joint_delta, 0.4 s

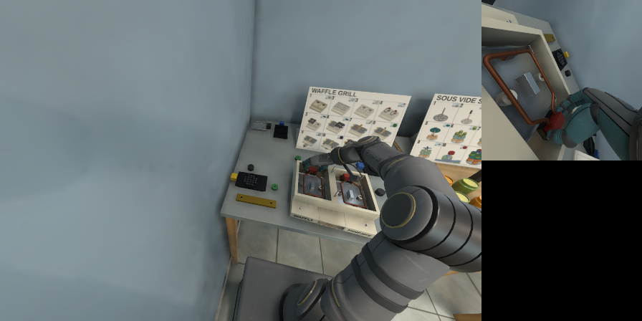R joints 36 21 23 95 38 62 -125, 513 -20 64, 33 -1 -94, 7 100 1, 29, tips 11 17 104, 18 59 105, 6 59 104. Torso joints 448. Base. Camera 19 176 562, 69 15 -71, 21 -98 0

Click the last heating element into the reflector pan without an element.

R501497500495500508503486t502511498i500494499m499495499 T501 B500500500
